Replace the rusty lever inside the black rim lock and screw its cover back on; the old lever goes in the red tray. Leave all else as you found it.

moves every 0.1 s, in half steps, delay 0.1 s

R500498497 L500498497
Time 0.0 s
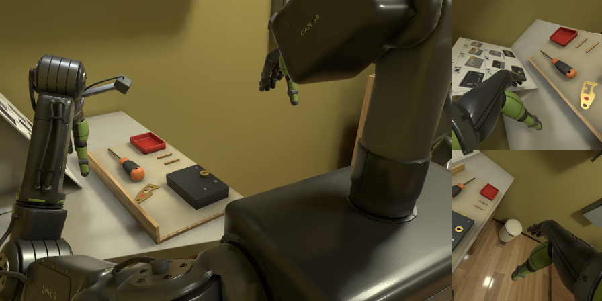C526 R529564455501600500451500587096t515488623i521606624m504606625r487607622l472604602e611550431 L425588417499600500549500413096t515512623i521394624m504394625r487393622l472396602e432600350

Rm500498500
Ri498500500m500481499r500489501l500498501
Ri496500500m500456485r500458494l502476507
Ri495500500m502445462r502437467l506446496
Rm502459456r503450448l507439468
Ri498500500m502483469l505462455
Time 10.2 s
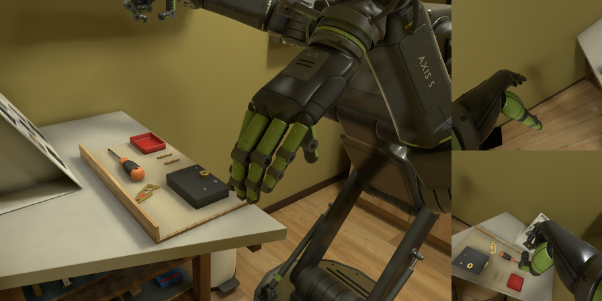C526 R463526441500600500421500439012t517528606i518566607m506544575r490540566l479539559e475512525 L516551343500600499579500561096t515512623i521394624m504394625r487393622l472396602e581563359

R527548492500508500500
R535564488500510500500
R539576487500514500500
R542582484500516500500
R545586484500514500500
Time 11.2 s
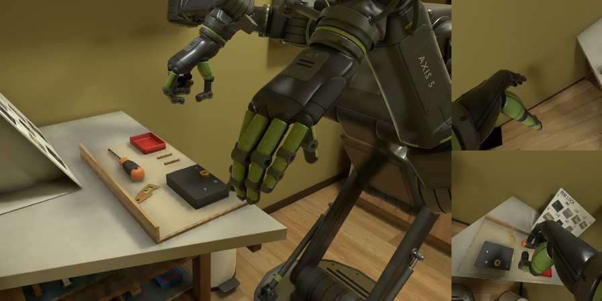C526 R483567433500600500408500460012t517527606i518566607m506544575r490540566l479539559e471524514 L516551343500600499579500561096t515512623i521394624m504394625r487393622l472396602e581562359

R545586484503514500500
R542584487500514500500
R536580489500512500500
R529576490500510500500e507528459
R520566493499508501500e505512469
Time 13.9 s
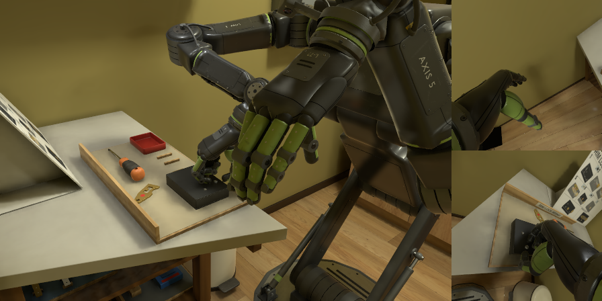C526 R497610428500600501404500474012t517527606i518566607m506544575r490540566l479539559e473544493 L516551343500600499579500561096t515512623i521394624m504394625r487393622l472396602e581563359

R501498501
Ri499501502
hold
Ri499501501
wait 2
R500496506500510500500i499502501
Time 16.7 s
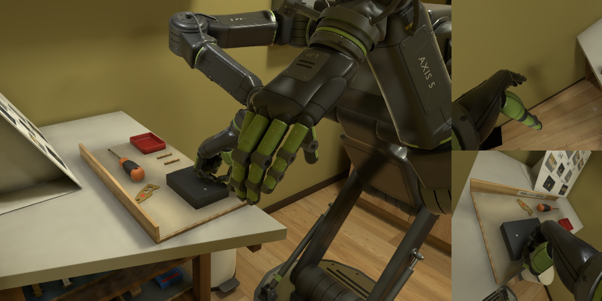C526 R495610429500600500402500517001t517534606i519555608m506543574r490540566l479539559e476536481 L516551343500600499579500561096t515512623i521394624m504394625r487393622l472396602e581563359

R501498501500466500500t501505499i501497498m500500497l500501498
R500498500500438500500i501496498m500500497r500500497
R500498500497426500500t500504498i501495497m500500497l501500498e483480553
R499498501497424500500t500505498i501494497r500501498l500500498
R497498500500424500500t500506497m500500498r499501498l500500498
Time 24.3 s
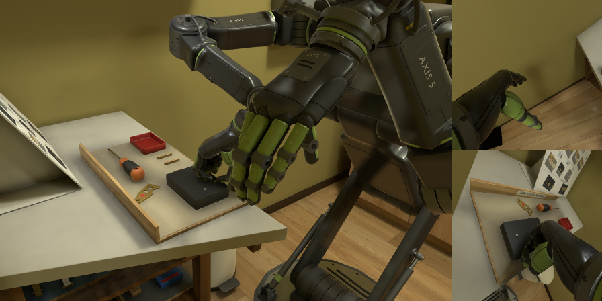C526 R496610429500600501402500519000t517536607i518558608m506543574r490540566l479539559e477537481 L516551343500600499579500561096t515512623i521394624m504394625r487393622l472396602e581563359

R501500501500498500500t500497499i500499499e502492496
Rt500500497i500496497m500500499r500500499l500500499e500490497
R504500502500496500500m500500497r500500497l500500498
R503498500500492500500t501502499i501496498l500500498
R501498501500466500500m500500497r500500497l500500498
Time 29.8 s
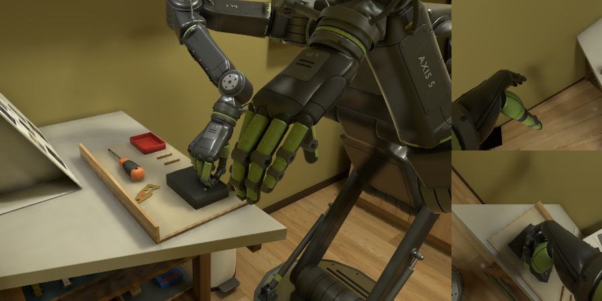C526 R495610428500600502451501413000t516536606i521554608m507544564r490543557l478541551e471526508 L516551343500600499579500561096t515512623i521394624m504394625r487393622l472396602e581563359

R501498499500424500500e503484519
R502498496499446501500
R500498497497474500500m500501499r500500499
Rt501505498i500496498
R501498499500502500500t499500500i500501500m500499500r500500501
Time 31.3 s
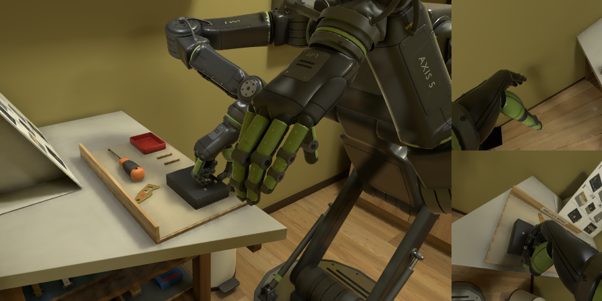C526 R495610428501600500405501468005t517533606i519561608m507544572r490541563l478540556e473542496 L516551343500600499579500561096t515512623i521394624m504394625r487393622l472396602e581562359

R507496502503572503500l500500502e523464423
R504496502501534501500r500499501
R500496503501510501500r500499501
Rl501500501
hold
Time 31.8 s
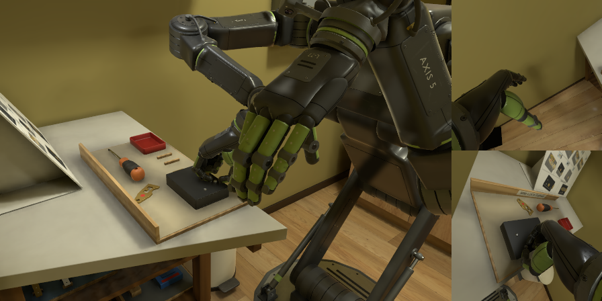C526 R496610429500600500402500518005t518533606i518561608m507544574r490540566l478539559e477537481 L516551343500600500579500561096t515512623i521394624m504394625r487393622l472396602e581563359

hold
hold
R499498501
hold
hold
hold
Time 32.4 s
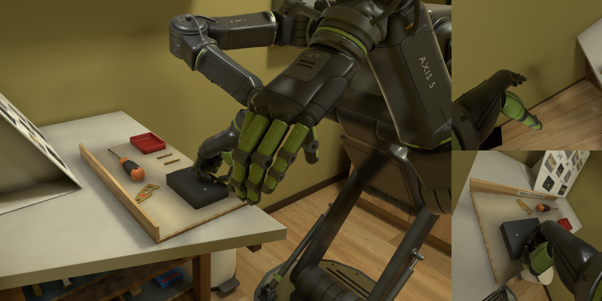C526 R496610429500600501402499518005t518533606i518561608m507544574r490540566l479539559e477537481 L516551343500600500579500561096t515512623i521394624m504394625r487393622l472396602e581563359

R503500503499502499500t500505500i501495500e502488496
Re500484497
Ri501495500
R501498501t500499500i500495500
Rt500500498i500497498e500490497
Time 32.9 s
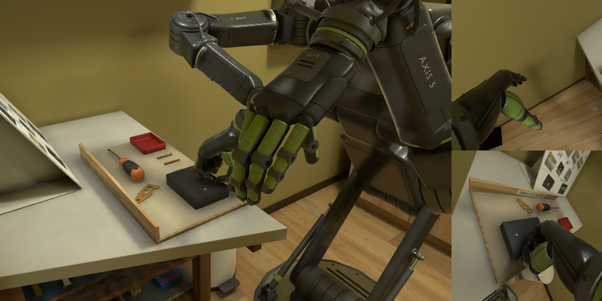C526 R496610429500600500402500519000t518537607i519557608m507544574r490540566l479539559e477535480 L516551343500600500579500561096t515512623i521394624m504394625r487393622l472396602e581562359

R501500501499498499500t500501498i500497497m500500498r500501498l500500498
R503500500500496500500t501504498i501496497m500500497r500500497
R503498500500492500500m500500497l500500497
R501498501499466501500m500500497r500500497
R500498500499438501500i501495498
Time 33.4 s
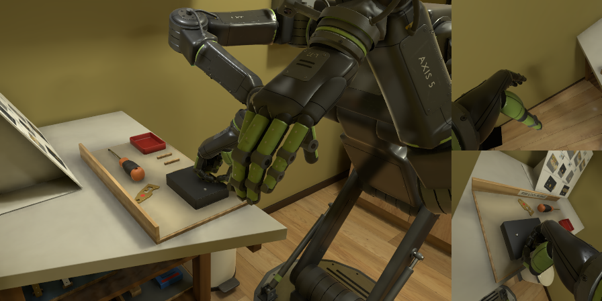C526 R496610429501600500401501513000t518537605i519556608m507544571r490540563l479540556e477534480 L516551343500600499579500561096t515512623i521394624m504394625r487393622l472396602e581563359

R497498500500424500500t500503499i501494498m500500498l500501499
R497498500499422499500t500504499i501494497m500500498r500501498l500501499
R499498499497424500500
R499500499499424501500t500506497i501493496m500500498r499501498l500500498
R499500499499424501500
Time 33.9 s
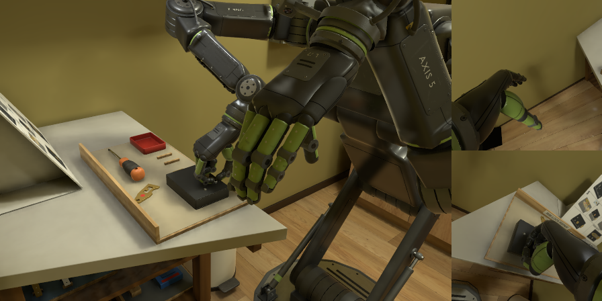C526 R495610428501600500417501445000t517536606i519555608m507544568r490541560l478540555e473527495 L516551343500600500579500561096t515512623i521394624m504394625r487393622l472396602e581563359

R499500499499424501500t501508497i502492496m500500498r500501498l500501498e492496572
R499500499500424500500e493516576
R499498499500424500500t501510496i501491495m500501498r500501498l500501498e496516568
R500500500499424499500e500500545
R500500497497428500500
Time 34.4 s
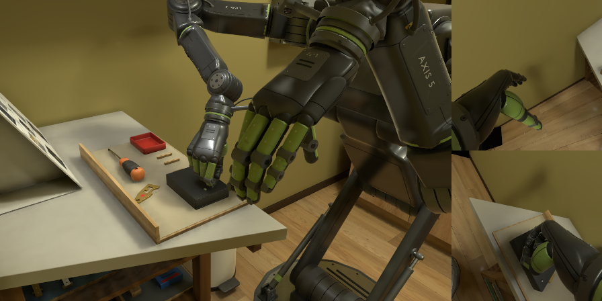C526 R495610428500600501475501403000t518536606i519555608m507545565r490542557l478542552e471527513 L516551343500600499579500561096t515512623i521394624m504394625r487393622l472396602e581563359

R500500497497456500500t501509495i502491494m500500498r500501499
R499498499499484501500t501507497i502493496m500500499
R499500499500498500500t500503499i500498499r500500499
R500500500501510499500t500499500i500501500m500500501r500499501
R500502503501542499500t499497500i499504500
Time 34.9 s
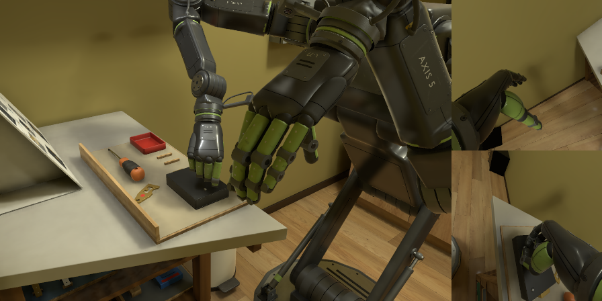C526 R495610428500600499502499400000t518536607i519554608m507545563r490543556l478542551e472522514 L516551343500600499579500561096t515512623i521394624m504394625r487393622l472396602e581562359

R498502504503576500500t499495501i499505500
R500500506501594499500t500496501
R503498503500596500500t500500499i499504500m500499502r500500502l500499501
R503498503501596501500t500501499i500502500m500499505l500499504e501532426
R505498503501596501500m499500506l500499503
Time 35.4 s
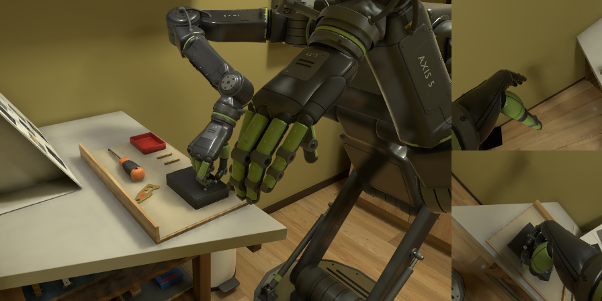C526 R495610428501600500435500424005t518532606i518560608m507544565r490542558l478541552e471536511 L516551343500600499579500561096t515512623i521394624m504394625r487393622l472396602e581562359

R505500503501596501500m499500506r500497504l501498503
R505500503503596500500m500499505r500498504l501498503
R507498505503594500500l501499503e525506408
R508498503503588500500m500500502r500500502e526472409
R504498502503556500500r500500502l500500502e517476444
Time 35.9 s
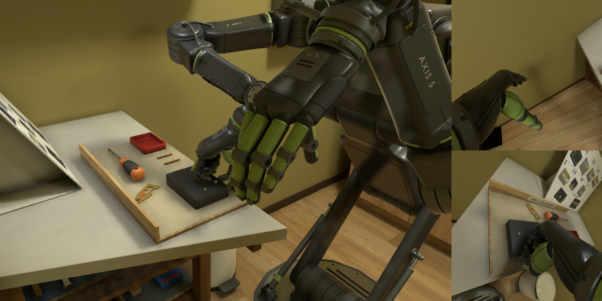C526 R496610429501600499400501502004t517533606i518561608m507543573r490540563l479539557e474542489 L516551343500600499579500561096t515512623i521394624m504394625r487393622l472396602e581562359

R503498503503520500500r500500502
R501498504
Rt500505500i500495500r500500501l500500501
R501498501500500500500e500492497
Ri500495500e502484493
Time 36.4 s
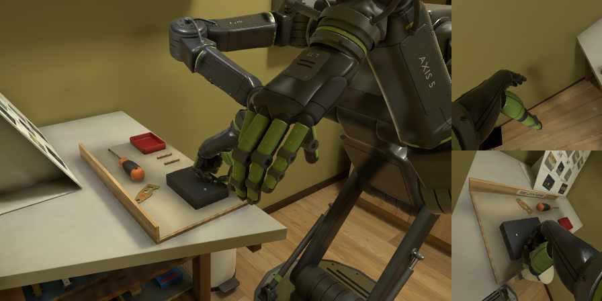C526 R496610429500600500402500519001t517535606i518559608m506544574r490540565l478539559e476539482 L516551343500600499579500561096t515512623i521394624m504394625r487393622l472396602e581563359

Rt500499500i501495500
Rt500499499i500498499
Rt501501498i501497497m500500498r500501498l501501498
Rm500500497
Rt501503499i501495498m500500497r500500497l501501498e500490497
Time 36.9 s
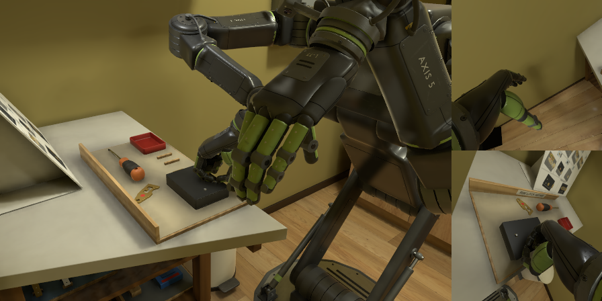C526 R496610429500600500402500519000t518536605i519556607m506544573r490540565l479539558e476537481 L516551343500600500579500561096t515512623i521394624m504394625r487393622l472396602e581563359

R503498500500498500500t500503500m500500497r500500498l500500498
R501498501500496500500r500500498l500500498
R501498501500492500500t500503499m500500498r500501498
R500500500499466501500i501494497m500500498l500501498
R500500500499438501500t500504498r500501498
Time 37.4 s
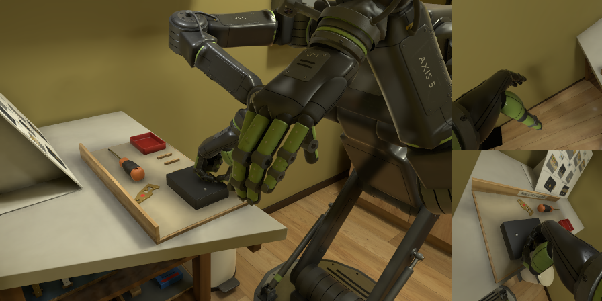C526 R496610429500600500401500513000t518537606i519556608m506544569r490541561l479540556e476535481 L516551343500600500579500561096t515512623i521394624m504394625r487393622l472396602e581563359

R499500501500424500500
R499500501500422500500
R497498500497424500500t501505498i502493496m500500498r499500498l500500499
R499498499497422500500t501507497i502492495m500501498
R499498499499424501500
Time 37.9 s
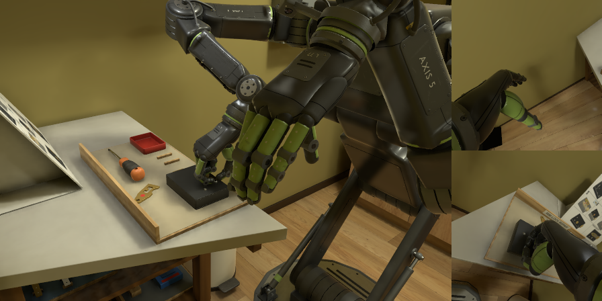C526 R495610428501600500416500445000t518536606i520555608m506544567r490542559l478541554e472529495 L516551343500600500579500561096t515512623i521394624m504394625r487393622l472396602e581563359

R499498499499424501500t501508496i500491495m500501498r500501498l500501498
R499498499500424500500e496504568
R499498499500424500500e498512561
R499500499499424499500e501492540
R500500497497428500500t501510495m500500499r500501499
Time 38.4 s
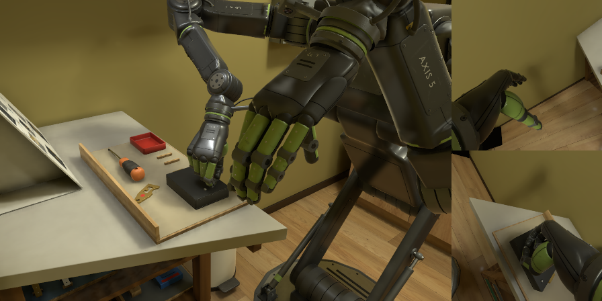C526 R495610428500600501475501403000t518536606i519555608m506545564r490542557l478542552e471527513 L516551343500600499579500561096t515512623i521394624m504394625r487393622l472396602e581562359

R500498497497456500500
R499498499499484501500t500507496i501493496
R499498499500498500500t500503499i500498499e498504504
R500500500501510499500t500499500i500501500m500500501r500499501e497516508
R500502503501542499500t500497500i500504500
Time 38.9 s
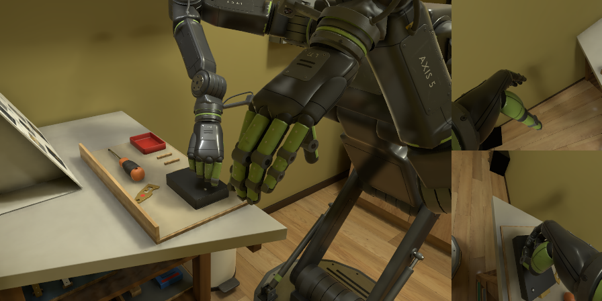C526 R495610428500600500502500400000t518535606i519554608m506545563r490543556l478542551e472522514 L516551343500600499579500561096t515512623i521394624m504394625r487393622l472396602e581562359

R498502504503576500500t500496500i499505500
R500498506500594500500
R501498504500596500500t500501500i499503500e500540446
R503498503501596501500t500501500i500502500m500499505r500498503l501498504
R505498503501596501500m500500506r500498506l500499503
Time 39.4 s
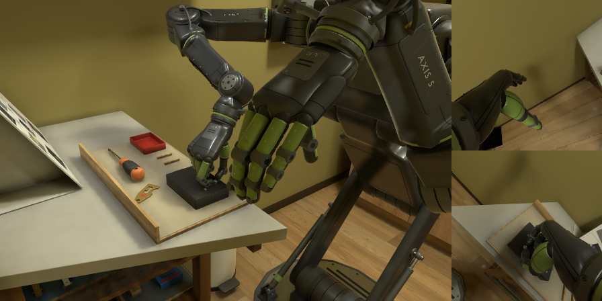C526 R495610428501600500434500425005t518533606i518560608m506545564r490542557l478541552e471535511 L516551343500600499579500561096t515512623i521394624m504394625r487393622l472396602e581562359

R507500505503594500500m500500506
R505500503503594500500m500499505r500500504l501498503
R505498503503594500500m500499504r500501503l501498503e525508408
R508498503503588500500m500500502r500500502l501499503e523474415
R507498502501556501500m500500501r500500502e519472440
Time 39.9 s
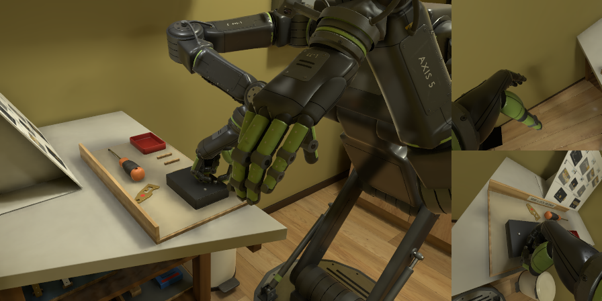C526 R496610429501600499400501503004t518533606i518561608m506543573r490541564l479538557e474542489 L516551343500600499579500561096t515512623i521394624m504394625r487393622l472396602e581562359

R503496500501520501500t499500500l500500501
R500498503l500500501
Rl500500501
hold
hold
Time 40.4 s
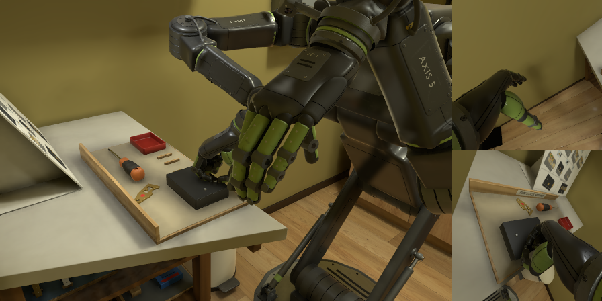C526 R496610429500600499402500519004t517533606i518561608m506543574r490540566l479539559e476538481 L516551343500600499579500561096t515512623i521394624m504394625r487393622l472396602e581563359

Rt500505500i500495500
R501498501503500500500e502486493
R501498501503498500500i500495500e503478489
R501498501500496500500t500497500e500482497
Rt501500499i501497498r500500499e499488501
R501498501500492500500t501501498i501496497m500500498r500500498l500501498
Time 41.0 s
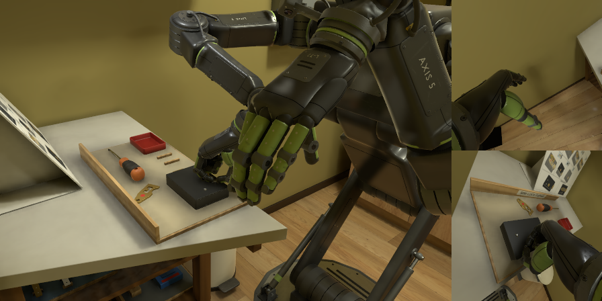C526 R496610429500600501402500518000t517537606i518557609m507543574r490540566l479539559e477535480 L516551343500600500579500561096t515512623i521394624m504394625r487393622l472396602e581563359

R500498500500466500500t501503499i501496498m500500497r500500497
R500498500499438499500m500500497r500500497l501501498
R499498501497426500500t500503499i500495498m500500497r500500497l501501498e480486558
R499498501499424501500t500504499i501495498m500500497l500501498
R499498501500422500500t500505498i501494497m500500497r500501498l500500498
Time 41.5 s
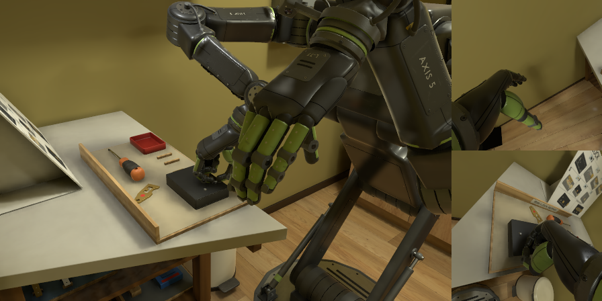C526 R495610428500600500402500479000t518536606i519556608m507543570r490540562l479540556e474531488 L516551343500600499579500561096t515512623i521394624m504394625r487393622l472396602e581563359

R497498500499422499500t500506497m500500497r500501498l500500498
R497500500497424500500t500507497i501493497r500501498
R499498499497424500500t501508496i502493496m500501498r500501498l500501498
R499498499500424500500e495498566
R497500500500424500500t501509495i502492495m500501498r499501498l500501498e496510565
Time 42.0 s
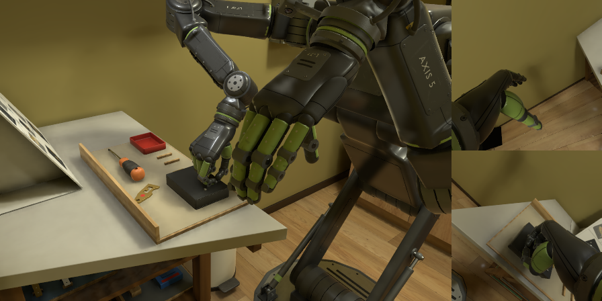C526 R495610428500600501442501419000t518536606i519555608m507544566r490542559l479541554e471525506 L516551343500600499579500561096t515512623i521394624m504394625r487393622l472396602e581563359

R499500499499422499500
R500498497497428500500
R500498497497456500500t501510495i500491495m500500498r500501498l500500499e503470495
R500498497499484501500t500507497i499493496m500500499r500501499
Rt500503499i499498499r501500500
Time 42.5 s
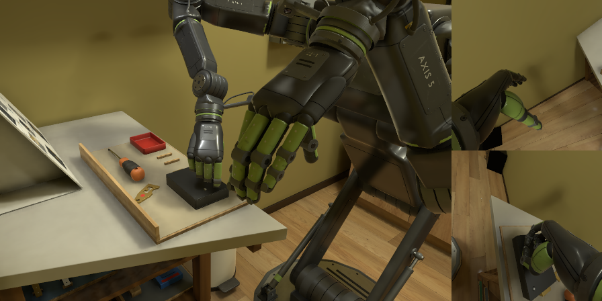C526 R495610428500600501501501400000t518536606i522554608m507545564r490543557l478542551e472521513 L516551343500600499579500561096t515512623i521394624m504394625r487393622l472396602e581562359

R500498500500508500500t500499500i500502500m500500501r500499501l500500501
R500502503503542500500t501497501i501504500
R498502504503578500500t500496501
R498500504500594500500
R501498504500596500500t500500499i499503500m500499503r500500502l501499502
